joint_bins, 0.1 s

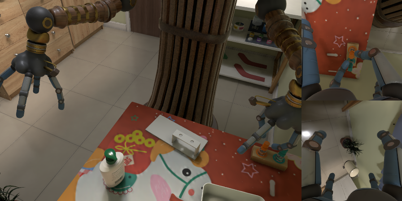R joints 2 4 3 99 0 -73 45, 707 -299 200, 50 -5 -87, 54 -76 35, 195, tips 0 -110 179, 110 0 179, 0 109 179, -110 0 179. L joints -28 -20 54 106 21 -90 33, 376 496 109, 7 -5 -100, -56 -83 0, 31, tips 0 25 179, 142 0 161, 0 -25 179, -145 0 158. Torso joints 598. Base. Camera 1004 375 762, -63 -36 -69, -50 87 0

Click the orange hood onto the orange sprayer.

128 128 128 128 128 128 128 255 128 128 128 128 128 128 128 128 128 128 128 128 125 130 129 129 122 123 130 40 128 128 128 128 128 128 128 128 128 128 128 128 128 128 128 128
